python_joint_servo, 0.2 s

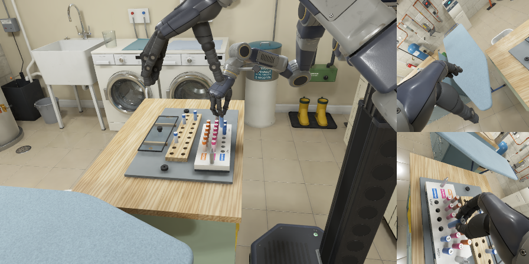R joints 79 28 -92 115 45 -77 -25, 392 -124 158, 1 0 -100, 62 78 1, 7, tips 15 36 125, 24 57 125, 6 60 126, -10 41 57, -22 41 51. L joints 81 90 -49 106 86 -96 23, 420 362 472, 0 0 -100, -100 0 0, 96, tips 15 12 123, 21 -106 124, 4 -106 125, -13 -107 122, -28 -104 102. Torso joints 685. Base. Camera 321 817 627, 15 -85 -50, -99 -15 -5
right.servo_j([1.371, 0.480, -1.609, 2.012, 0.792, -1.347, -0.435])
right.gripper.move(0.007)
right.move_thumb(0.015, 0.036, 0.125)
right.move_index(0.024, 0.057, 0.125)
right.move_middle(0.006, 0.060, 0.126)
right.move_ring(-0.010, 0.041, 0.057)
right.move_little(-0.022, 0.041, 0.051)
left.servo_j([1.420, 1.572, -0.848, 1.850, 1.509, -1.676, 0.394])
left.gripper.move(0.096)
left.move_thumb(0.015, 0.012, 0.123)
left.move_index(0.021, -0.106, 0.124)
left.move_middle(0.004, -0.106, 0.125)
left.move_ring(-0.013, -0.107, 0.122)
left.move_little(-0.028, -0.104, 0.102)
torso.move(0.685)
base.move(0.000, 0.000, 0.000)

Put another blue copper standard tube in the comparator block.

right.servo_j([1.523, 0.448, -1.774, 1.967, 0.767, -1.269, -0.516])
right.gripper.move(0.000)
right.move_thumb(0.016, 0.049, 0.121)
right.move_index(0.023, 0.052, 0.123)
right.move_middle(0.006, 0.053, 0.123)
right.move_ring(-0.011, 0.042, 0.056)
right.move_little(-0.021, 0.041, 0.051)
left.servo_j([1.418, 1.574, -0.849, 1.847, 1.508, -1.675, 0.395])
